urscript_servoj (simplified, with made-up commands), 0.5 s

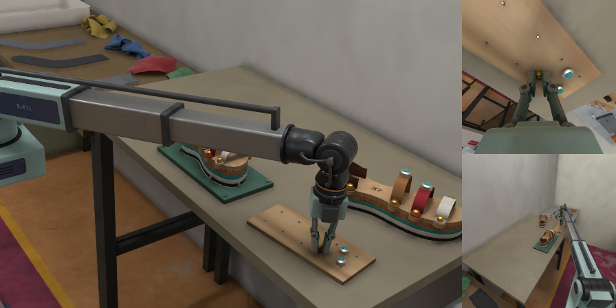R joints 63 96 245 245 0 -96 -113, 478 -843 28, 0 0 -100, 77 -64 0, 11. Torso joints 701. Base. Camera -331 -1505 795, 56 68 -48, 80 -60 7
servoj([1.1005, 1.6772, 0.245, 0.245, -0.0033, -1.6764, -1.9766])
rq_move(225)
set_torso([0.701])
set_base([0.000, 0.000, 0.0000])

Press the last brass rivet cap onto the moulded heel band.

servoj([1.0761, 1.7182, 0.224, 0.224, -0.0033, -1.7170, -1.8625])
rq_move(255)
